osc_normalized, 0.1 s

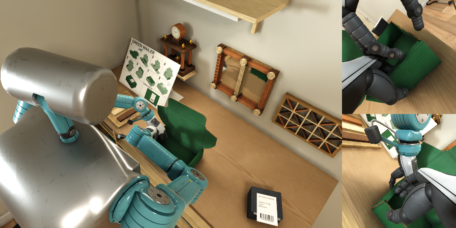R 374 109 88, 4 2 -100, 97 25 4, 42, tips 15 18 124, 21 75 125, 4 75 125. L 456 125 23, 11 -3 -99, -7 100 -4, 5, tips 16 -35 123, 20 -55 124, 4 -56 124. Base. Camera -79 -398 1000, 53 44 -73, 64 -77 0

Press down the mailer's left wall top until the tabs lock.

[0.000, -0.005, -0.004, 0.000, 0.000, 0.000, 0.06, 0.000, 0.000, 0.000, 0.000, 0.000, 0.000, 0.000, 0.000, 0.000, 0.000, 0.000, 0.000, 0.000, 0.000, 0.000, 0.99, -0.006, 0.037, 0.013, 0.000, -0.013, 0.006, -0.001, -0.008, 0.007, 0.000, 0.000, 0.000]
